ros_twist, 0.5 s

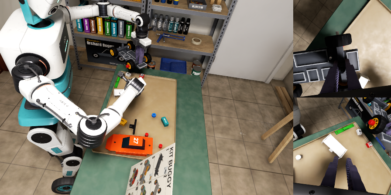R 441 -42 114, 0 66 -75, 83 41 37, 22. L 517 176 158, -1 0 -100, 53 -85 0, 17. Base. Camera 334 -836 901, 17 67 -72, 98 -15 9

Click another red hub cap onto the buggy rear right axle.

right_twist: {linear: {x: -0.218, y: -0.184, z: -0.062}, angular: {x: -1.06, y: -0.44, z: 1.02}}
right_gripper: {position: 0.022}
left_twist: {linear: {x: -0.064, y: 0.000, z: 0.008}, angular: {x: -0.01, y: 0.00, z: -1.52}}
left_gripper: {position: 0.000}
cmd_vel: {linear: {x: 0.000, y: 0.000}, angular: {z: 0.000}}
